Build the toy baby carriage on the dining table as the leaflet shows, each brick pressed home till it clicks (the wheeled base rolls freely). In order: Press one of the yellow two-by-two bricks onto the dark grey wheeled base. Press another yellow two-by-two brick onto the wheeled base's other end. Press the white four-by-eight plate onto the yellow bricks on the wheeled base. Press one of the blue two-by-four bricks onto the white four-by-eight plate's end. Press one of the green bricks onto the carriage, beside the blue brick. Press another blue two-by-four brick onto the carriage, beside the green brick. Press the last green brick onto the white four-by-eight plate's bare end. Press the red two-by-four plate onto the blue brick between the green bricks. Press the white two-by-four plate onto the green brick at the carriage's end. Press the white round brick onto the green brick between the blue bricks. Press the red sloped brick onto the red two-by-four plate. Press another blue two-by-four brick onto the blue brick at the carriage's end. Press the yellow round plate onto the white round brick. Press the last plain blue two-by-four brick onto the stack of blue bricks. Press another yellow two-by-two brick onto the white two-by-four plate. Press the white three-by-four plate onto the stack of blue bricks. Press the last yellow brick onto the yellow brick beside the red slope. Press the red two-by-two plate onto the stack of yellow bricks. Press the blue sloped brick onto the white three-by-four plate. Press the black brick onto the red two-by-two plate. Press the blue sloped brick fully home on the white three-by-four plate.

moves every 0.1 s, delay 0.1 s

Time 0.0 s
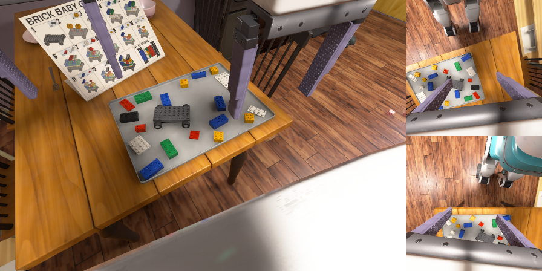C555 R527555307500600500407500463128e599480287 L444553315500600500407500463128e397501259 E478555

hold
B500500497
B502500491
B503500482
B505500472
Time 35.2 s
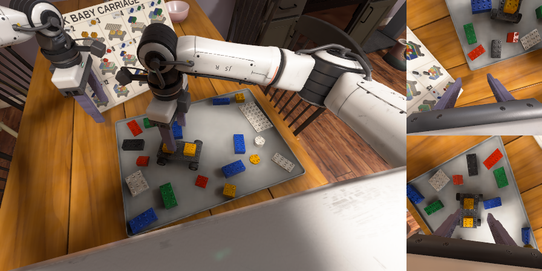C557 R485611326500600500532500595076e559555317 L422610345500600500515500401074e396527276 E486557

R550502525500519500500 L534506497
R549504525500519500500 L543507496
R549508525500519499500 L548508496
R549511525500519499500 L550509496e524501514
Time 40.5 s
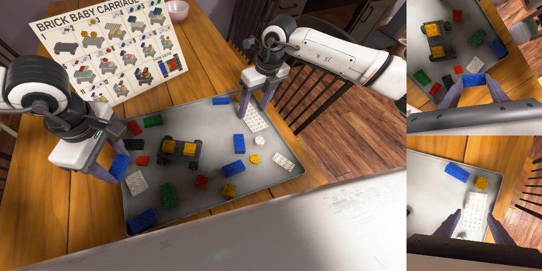C557 R541624355500600500591500541076e597556305 L445609297500600500484500401062e382519263 E486557

R500517500
R500513500
R500508500
R501506500
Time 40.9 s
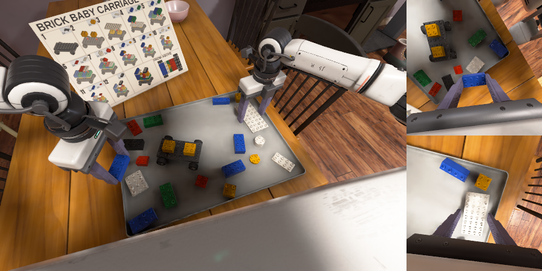C557 R541630355500600500591500541076e596558305 L445609297500600500484500401062e382519262 E486557

R501507500
hold
hold
R501503500
R501500500500500500460
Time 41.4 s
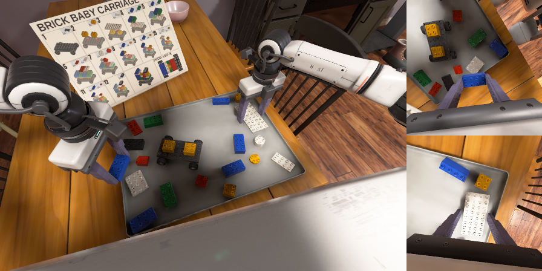C557 R541630356500600500591500541076e596558305 L446609297500600500484500401062e383519263 E486557

R501499500500500500460
R500499500500500500460
R500499500500500500460
R500498500500500500490
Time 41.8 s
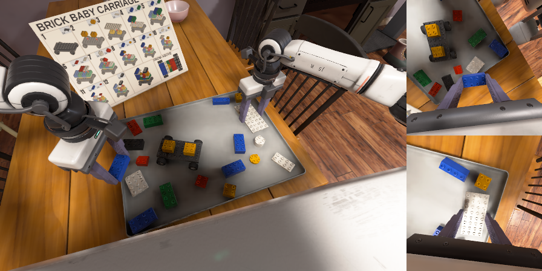C557 R541630355500600500591500541062e596558305 L445609297500600500484500401062e382519263 E486557

R500492500500500500490
R498484499500499500490
R490478492500494500500
R482477485500489500500
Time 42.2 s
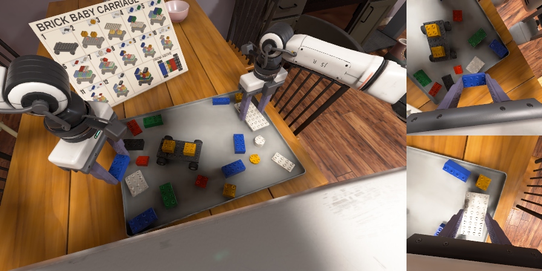C557 R540625355500600500591500542062e597557305 L445609297500600500484500401062e382519262 E486557

R474482479500485500500
R470489475499482500500
R469492474499481500500
R468493474500481500500
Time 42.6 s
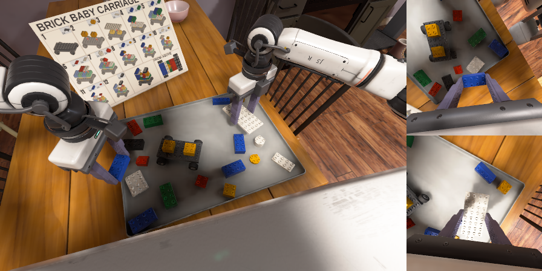C557 R527618344500600500576500565062e593555308 L445609297500600500484500401062e382519262 E486557

R468493474500482500500
R469492474499482500500
R469492474499482501500
R469493474500481501500
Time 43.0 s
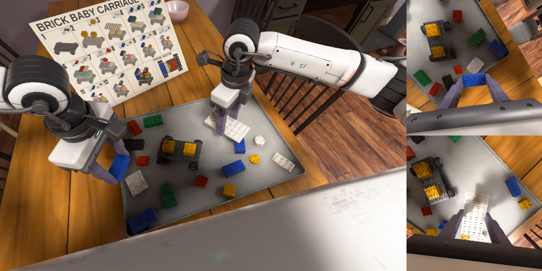C557 R515615334500600500558500582062e587556310 L445609297500600500484500401062e382519263 E486557

R469494474500481500500
R469496474500482500500
R469498475499482500500
R471500476499483500500
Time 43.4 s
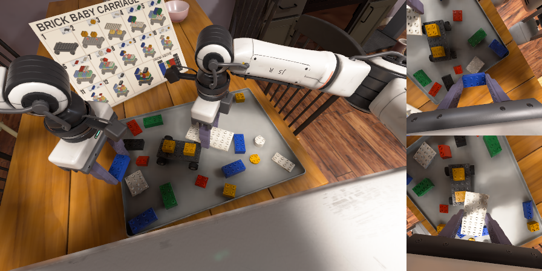C557 R500613321500600500529500596062e574556314 L445609297500600500484500401062e382519263 E486557

R478504482500487501500
R486507489500492501500
R494506495
hold
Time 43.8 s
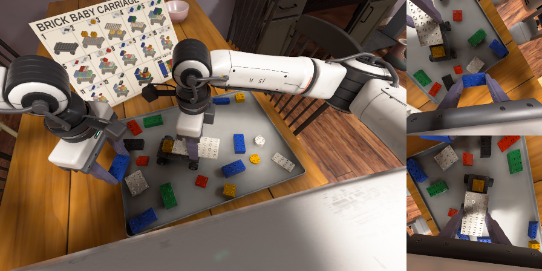C557 R493615316500600500516500599062e568558315 L445609297500600500484500401062e382519262 E486557

hold
hold
R493500501
R486500502
R482500503
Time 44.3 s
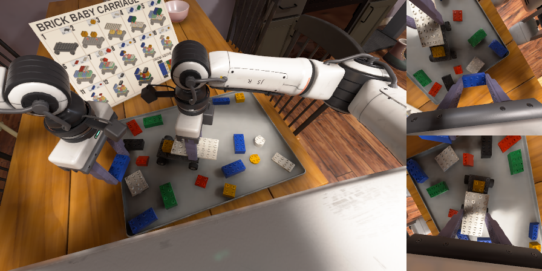C557 R492615316500600500516500599062e567558315 L445609297500600500484500401062e382519263 E486557

R481501504501500500500
R482501504
R485501503
R489501502
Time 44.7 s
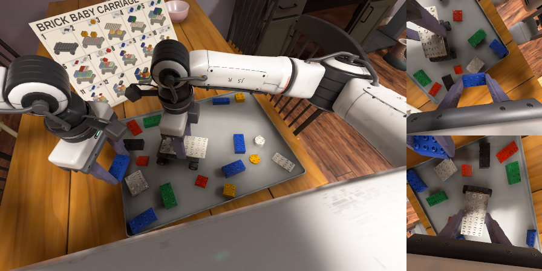C557 R484615317500600500516500599062e559557316 L445609297500600500484500401062e382519263 E486557

R494501501
R497501501
hold
R499502500
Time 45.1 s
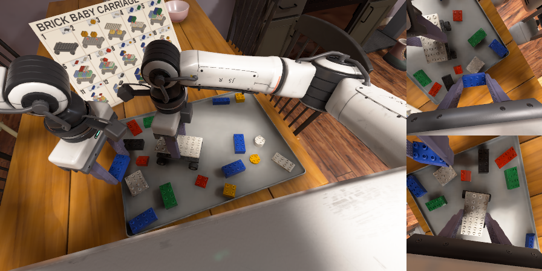C557 R481616318500600500516500599062e556557316 L445609297500600500484500401062e382519263 E486557

R500503500
R500503500
R500504500
R500507500
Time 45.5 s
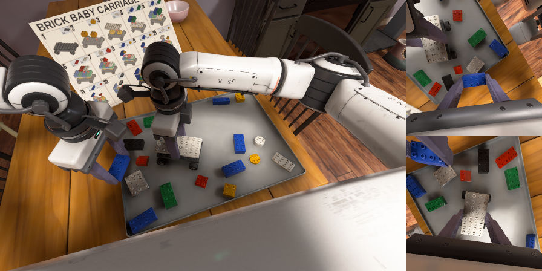C557 R481617318500600500516500599062e556558316 L445609297500600500484500401062e382519263 E486557

R501510499499500499500
R501512499
R502514499
R502515499
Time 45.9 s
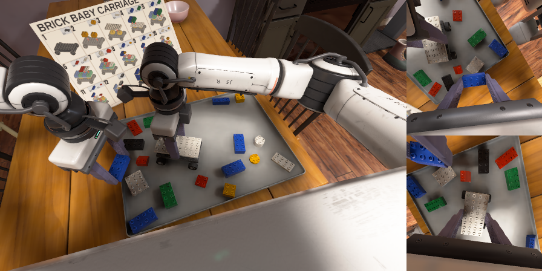C557 R480617319500600500516500599062e555558316 L445609297500600501484500401062e382519263 E486557

R502511499
R502507499
R502502499500500500500
R501501500
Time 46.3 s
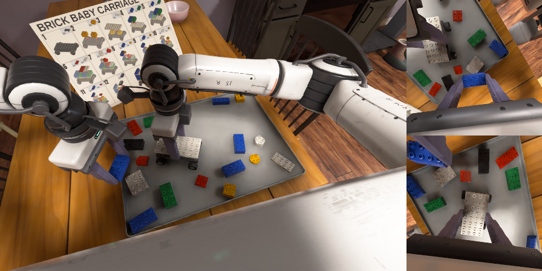C557 R480618318500600500516500599063e555558316 L445609297500600500484500401062e382519263 E486557

hold
R500501500
hold
R501501500500500500514
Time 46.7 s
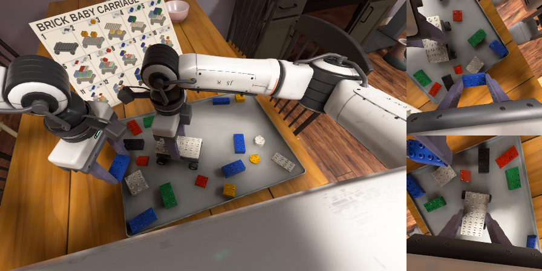C557 R481618318500600500516500599062e555558316 L445609297500600500484500401062e382519263 E486557

hold
R500501500
hold
R500498499
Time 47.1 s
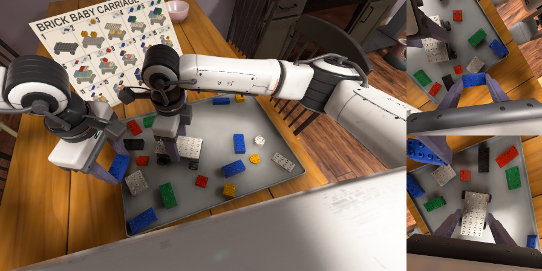C557 R481618318500600500516500599076e555558315 L445609297500600500484500401062e382519262 E486557

R501492499
R504485500500502500500
R517484499500507500500
R531487497500513500500e531492502 L502500500
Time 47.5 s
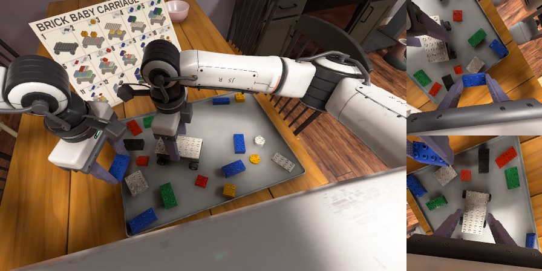C557 R482615318500600500517500599076e556557316 L445609297500600500484500401062e382519262 E486557

R540492495500516500500e540490500 L508500503
R543495495500518500500e543494496 L516501507
R544498495499518500500e543498492 L528501512
R544499495499518500500 L539501516
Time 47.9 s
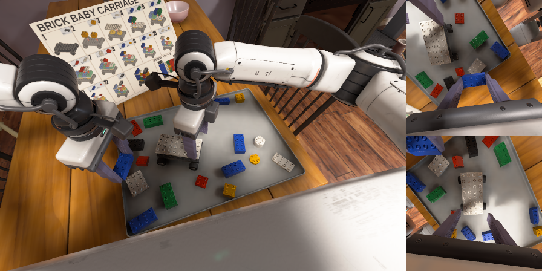C557 R500611316499600501542500591076e577554315 L450609299500600500484500401062e388519269 E486557

R544498495499518499500 L546501519
R545498495499518499500 L549501520
R544498495500518499500 L550501520
R544498495500518499500 L549501520e545504523
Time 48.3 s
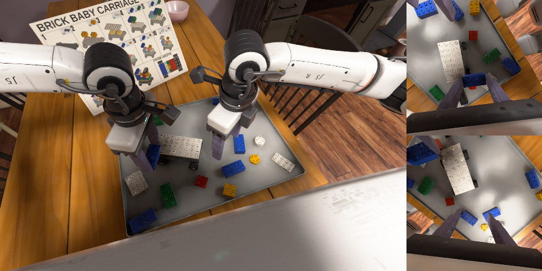C557 R517610314499600500562500578076e591553309 L468610306499600500484500401062e402521279 E486557

R544498495500518500500 L547501519e545504519
R544498495499518500500 L542502518e540504514
R543498495499518500500 L530505513
R540498495500517499500 L517508507
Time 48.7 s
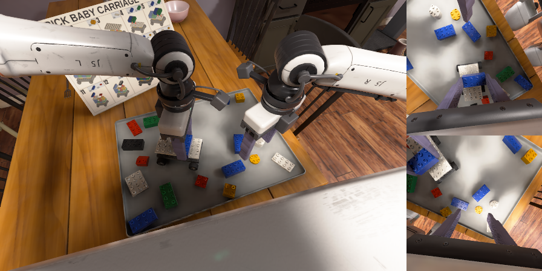C557 R536609312499600500582500558076e610549298 L488610314499600500484500401062e421523288 E486557

R531498497500513499500 L506506503
R521499498500508499500
R510500499500504500500
R503500500
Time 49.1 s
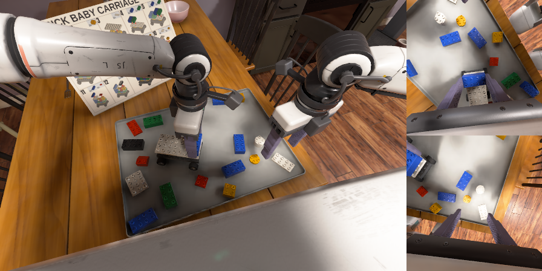C557 R550608310500600500591500541076e621544286 L493612316500600500484500401062e426524289 E486557

hold
hold
L500501500500499500500
L501503499
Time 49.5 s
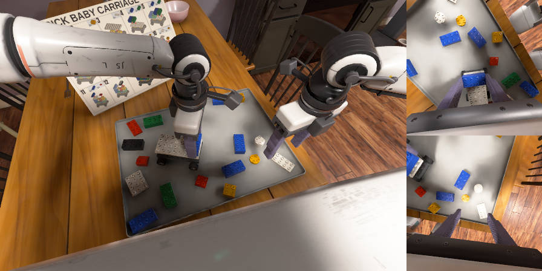C557 R551608310500600500592500539076e622544285 L493612316500600500484500401062e426524289 E486557

L501504499
L500503500
L500503500
L500504500
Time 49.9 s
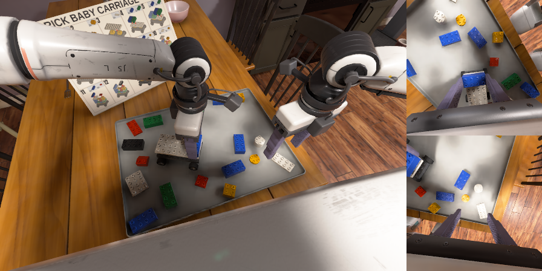C557 R551608310500600500592500540076e622544285 L493614316500600500485500401062e426525289 E486557

L500507500499500500500
L500510499
L499512499
L498514499
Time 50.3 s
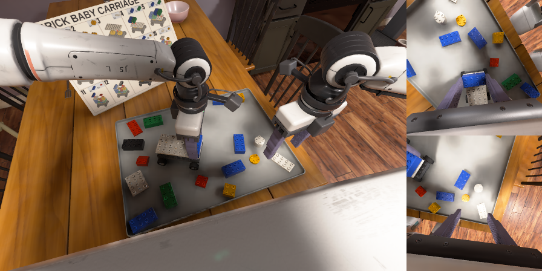C557 R551608310500600501592500540076e622544286 L493614317500600500485500401062e426526290 E486557

L498515499
L499512499
L499507500
L499502500
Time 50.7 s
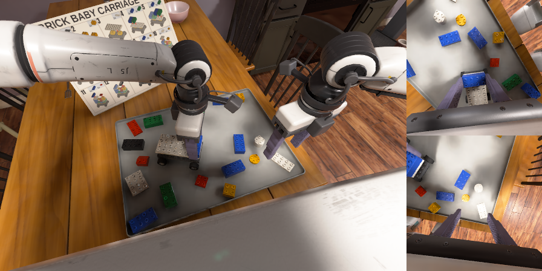C557 R551608310500600501592500540076e622544286 L493615317500600500485500401062e426526290 E486557

L499501500500500500500
hold
hold
hold
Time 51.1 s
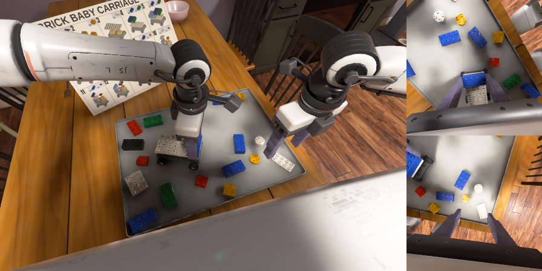C557 R551608310500600500592500540076e622544285 L493615316500600500485500401062e426526289 E486557

hold
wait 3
L500501500500500500514
hold
hold
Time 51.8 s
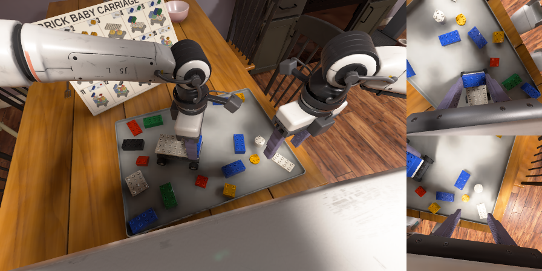C557 R551608310500600500592500540076e622544285 L493615316500600500485500401062e426526289 E486557

hold
hold
L500496500
L500489500
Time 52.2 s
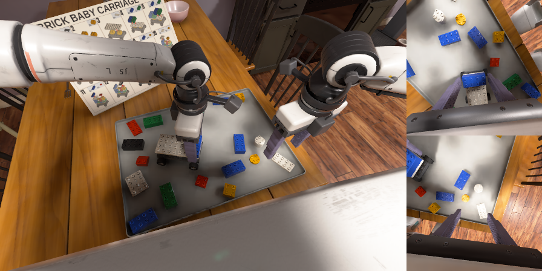C557 R551608310500600500592500540076e622544285 L493615316500600500485500401076e426526289 E486557

L498480497500499500500
L495473492500496500500
L490477484500491500500
L485489474500487500500
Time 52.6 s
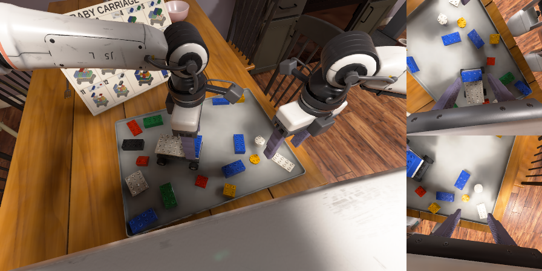C557 R551608310500600500592500540076e622544285 L492606314500600501489501401076e424521288 E486557

L482499468499484500500
L481504467499483500500
L481513467499483500500
L481524467499483501500
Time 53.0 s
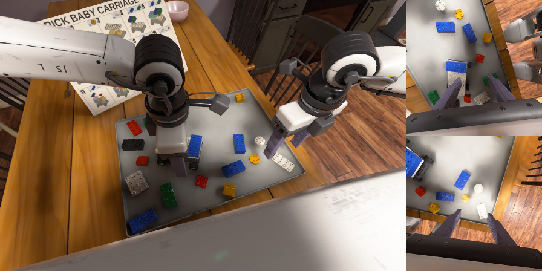C557 R551608310500600500592500540076e622544285 L484606300500600501513500401076e414517285 E486557

L483531470499485500500
L485532474500487500500
L488526480500489500500e493510498
L492519486499493500500e496506499
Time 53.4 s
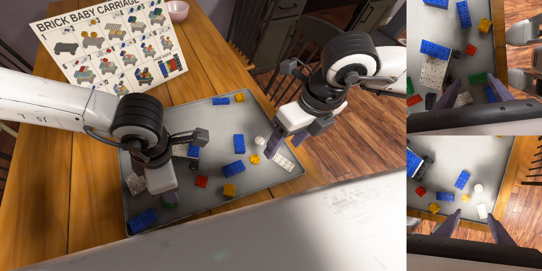C557 R551608310500600500592500540076e622544285 L477618288500600500534500406076e407522283 E486557

L496510493500496500500e500503500
L498504497e500502500
hold
hold
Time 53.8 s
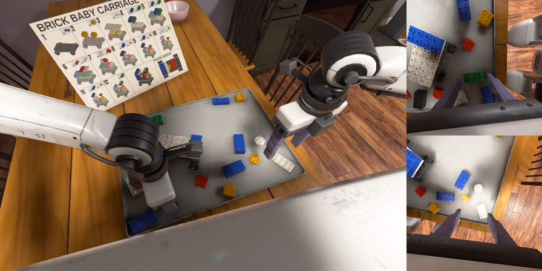C557 R551608310500600500592500540076e622544285 L475622285500600501539500408076e406523282 E486557

L501501500
L500506500
L500513500
L500516501499500500500
L500515501
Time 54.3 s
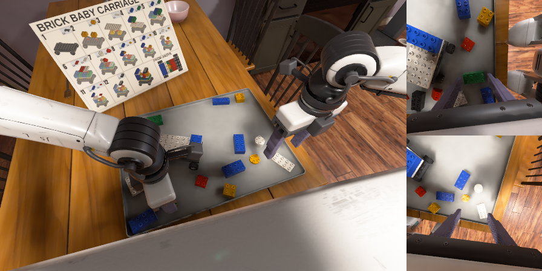C557 R551608310500600500592500540076e622544285 L475625285500600500539500408076e407525283 E486557

L500509500
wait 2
L500500500500500500460
L500500500500500500460
L500500500500500500460
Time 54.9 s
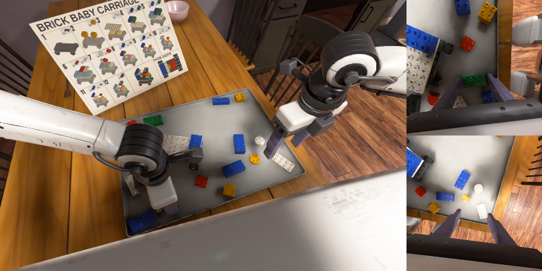C557 R551608310500600500592500540076e622544285 L475629285500600500539499408076e407528283 E486557

hold
L500500500500500500460
L500500500500500500490
L500499500500500500490
L500493500500500500490
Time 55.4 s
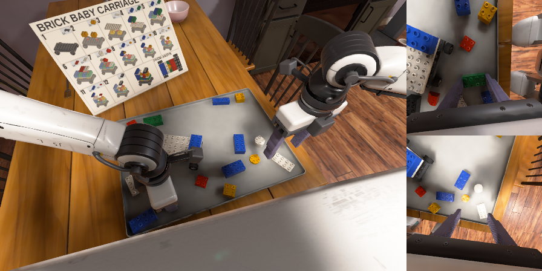C557 R551608310500600500592500540076e622544285 L475629285500600500539499408062e407528283 E486557

L500485501500501500500
L501475507500504500500
L504469515500507501500
L507470525500512501500
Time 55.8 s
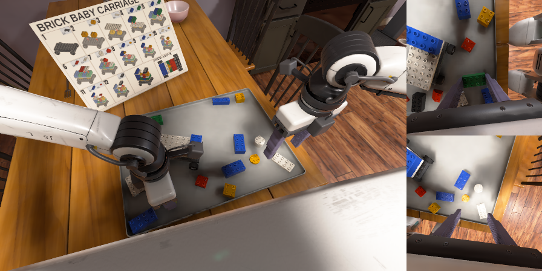C557 R551608310500600500592500540076e622544285 L475621287500600500535500406062e407522282 E486557

L509473532500515500500
L509476535500517500500
L510478536500517500500
L510483536500517500500
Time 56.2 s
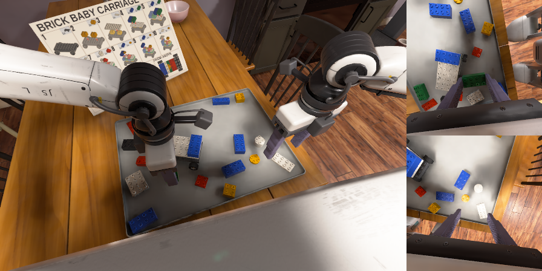C557 R551608310500600500592500540076e622544285 L479611299500600499516500401062e410519283 E486557

L509491535501517500500
L508502531501515500500
L507512525501513500500
L504516515501508500500
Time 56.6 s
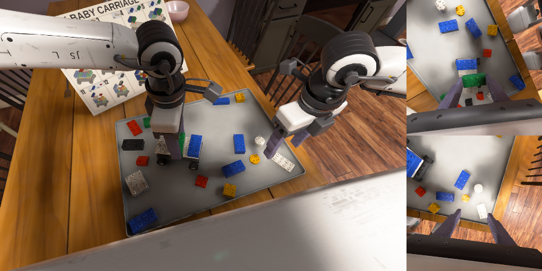C557 R551608310500600501592500540076e622544285 L483607314499600499492499400062e416520286 E486557

L501515506
L500509501
L500503500500500499500
hold
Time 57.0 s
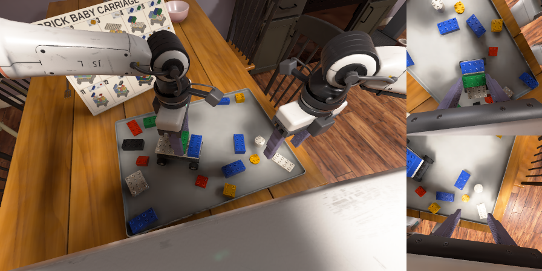C557 R551608310500600500592500540076e622544285 L484612318500600500485500401062e418524287 E486557

hold
L502502499
L504503499
hold
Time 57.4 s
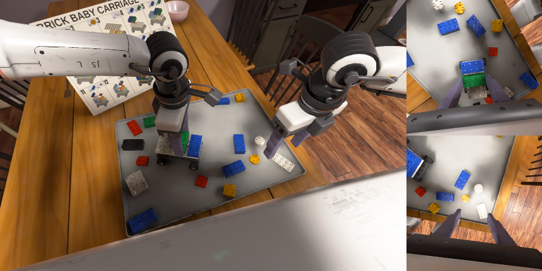C557 R551608310500600500592500540076e622544285 L484613318500600500485500401062e419525287 E486557

L502501500
hold
L501501500
L501501500
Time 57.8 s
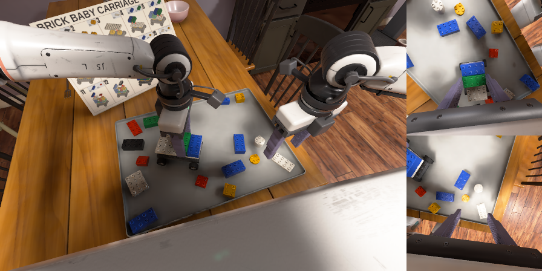C557 R551608310500600500592500540076e622544285 L485613318500600500485500401062e419525288 E486557

L500502500
L500503500
L500504499
L500508499
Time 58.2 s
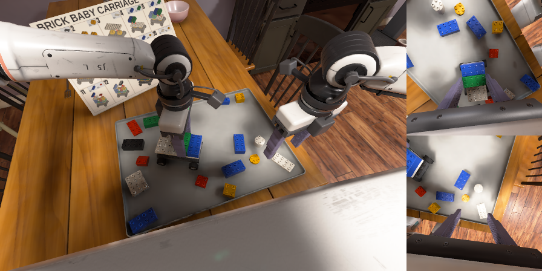C557 R551608310500600501592500540076e622544285 L485614318500600500485500401062e420525288 E486557

L499511499499500500500
L499513499
L499515499
L498516499
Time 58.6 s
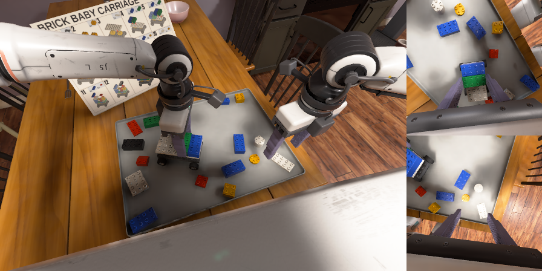C557 R551608310500600501592500540076e622544286 L485614318500600499485499401062e420526288 E486557

hold
L498510499500500500500
L498506499e501497500
L499505499500500500500e501497500
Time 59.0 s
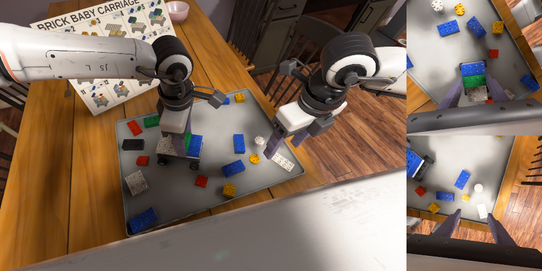C557 R551608310500600501592500540076e622544286 L485614318500600500485500401062e420526288 E486557

Le500501500
hold
hold
hold
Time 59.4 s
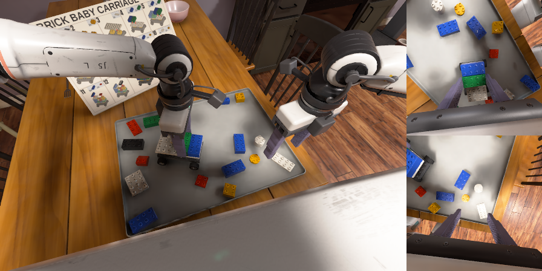C557 R551608310500600501592500540076e622544286 L485614318500600500485500401062e420524288 E486557

hold
hold
hold
hold
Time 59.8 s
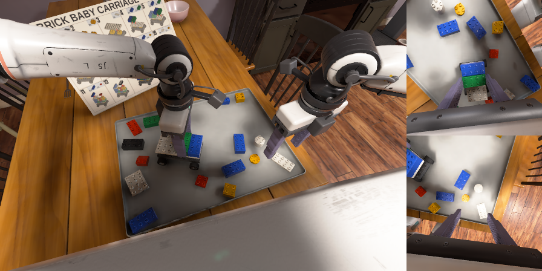C557 R551608310500600501592500540076e622544286 L485614318500600500485500401062e420524288 E486557

hold
hold
hold
hold
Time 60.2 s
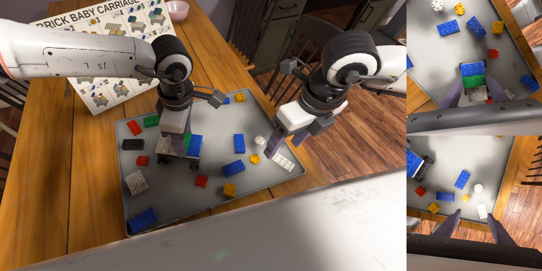C557 R551608310500600501592500540076e622543286 L485614318500600500485500401062e420524288 E486557

hold
hold
L499501500
L499497500
L499496499
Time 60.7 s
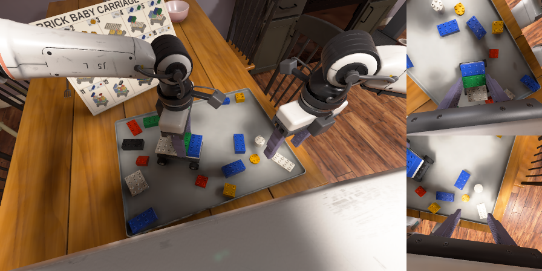C557 R551608310500600500592500540076e622543285 L485613318500600500485500401062e420524288 E486557

hold
hold
L500502500
hold
